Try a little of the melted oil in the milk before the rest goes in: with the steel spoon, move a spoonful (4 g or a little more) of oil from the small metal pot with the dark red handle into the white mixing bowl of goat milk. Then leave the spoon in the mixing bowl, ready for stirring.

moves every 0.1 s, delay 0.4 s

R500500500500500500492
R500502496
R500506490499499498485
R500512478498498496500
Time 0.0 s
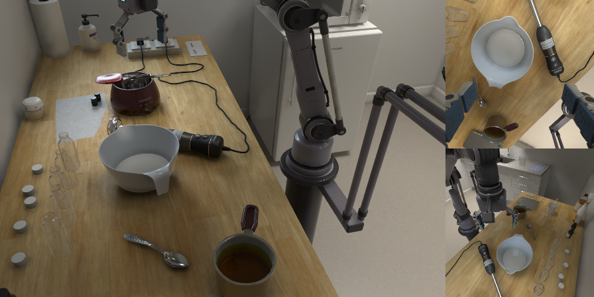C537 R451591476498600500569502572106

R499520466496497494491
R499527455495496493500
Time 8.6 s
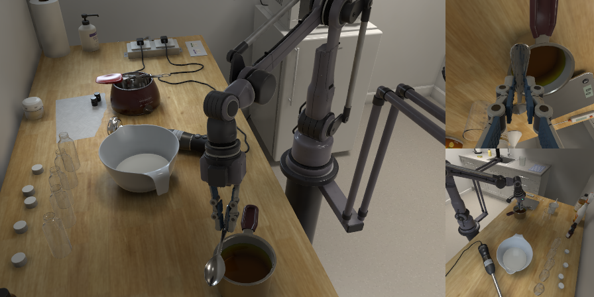C537 R505642388501597477591490460012

R516504501499513500500
R508505500499507500500
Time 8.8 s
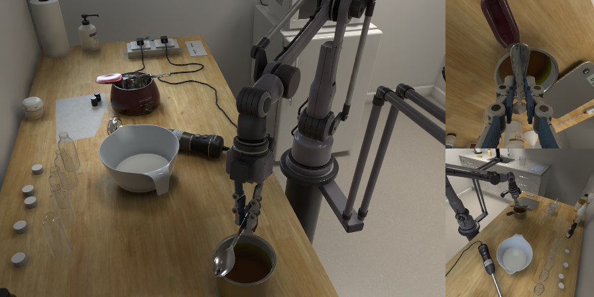C537 R514641389494597478579491439012

R504503500
hold
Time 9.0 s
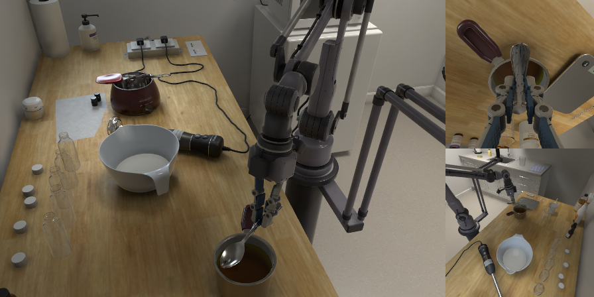C537 R521641389490597479566491426012

R500500500
hold
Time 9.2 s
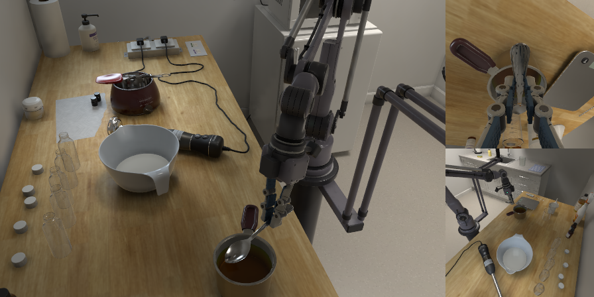C537 R524642390488597479560491421012

hold
R499503499502501498500
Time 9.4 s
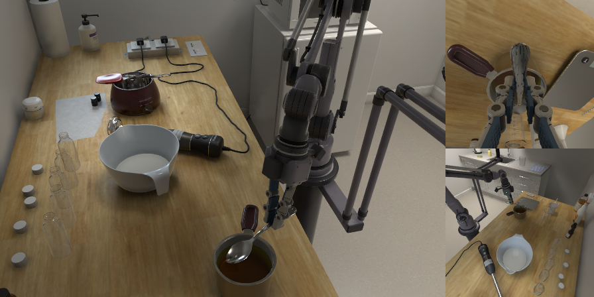C537 R525642390487597479559490420012

R497506499504501495500
R496510498506500491500
R495513497507500489500
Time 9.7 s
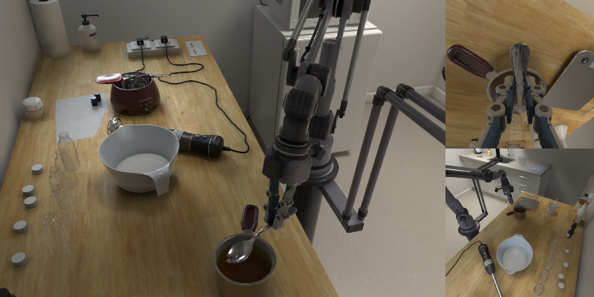C537 R525642390488597479559490420012

R495514496508500488500
R495513496508500488500
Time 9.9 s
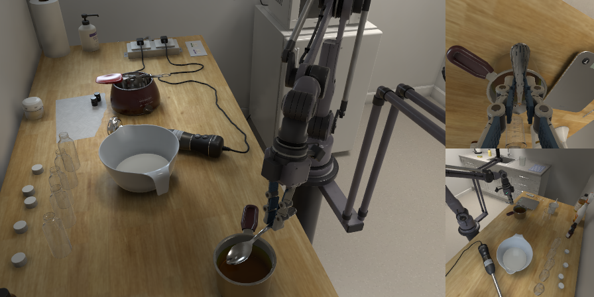C537 R524644389491598482558491419012

R495512496507500489500
R496510497506500491500
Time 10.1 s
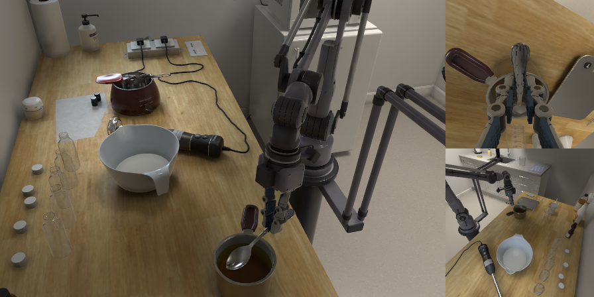C537 R523646389499599487557490419012

R498507498504500494500
R498504499502500496500
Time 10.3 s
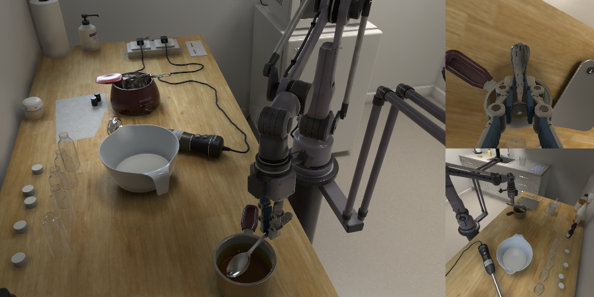C537 R522649388508599493556490418012

R499502500501500498500
R500501501499500502500
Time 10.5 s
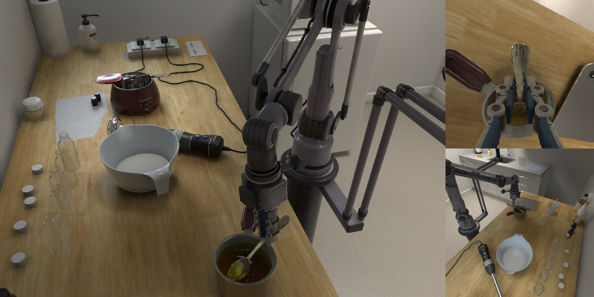C537 R521652387516599498556489418012

R504501503490500513500
R508501506481500524500
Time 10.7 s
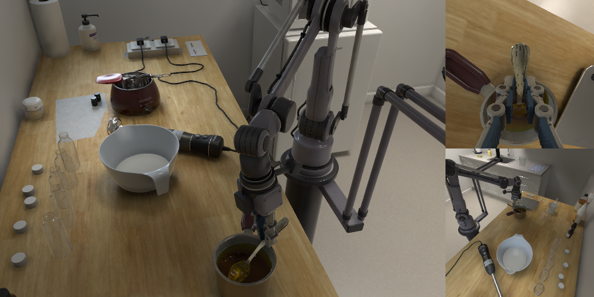C537 R521653387519598500555489417012

R510501508477500530500
R511500508476500531500
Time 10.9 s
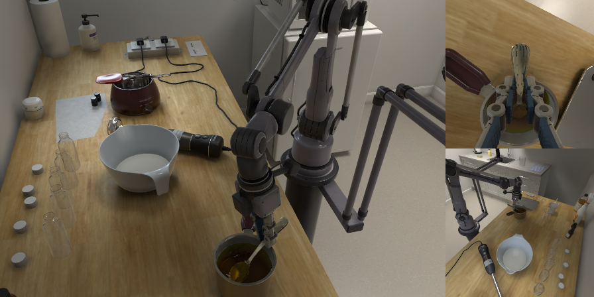C537 R521653387518598499555489417012

R508495506481500522500
R503487504489500509500
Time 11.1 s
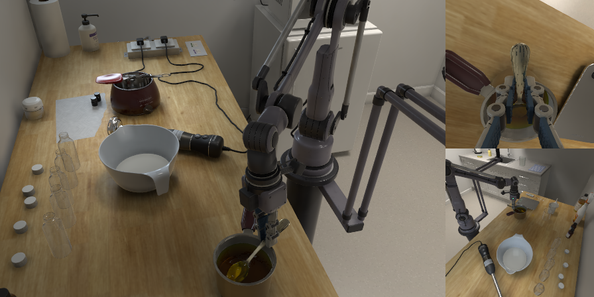C537 R522653388501599486557488419012

R497483505496501500500
R493483509
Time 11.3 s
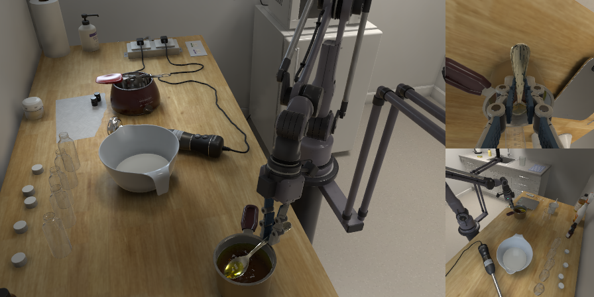C537 R524654390478593470560488421013

R489485515499502499500
R486488522499503499500
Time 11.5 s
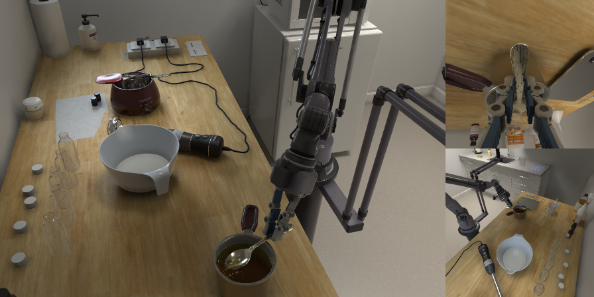C537 R525651391471587461561486422013

R481492529500503500500
R476494535501504501500
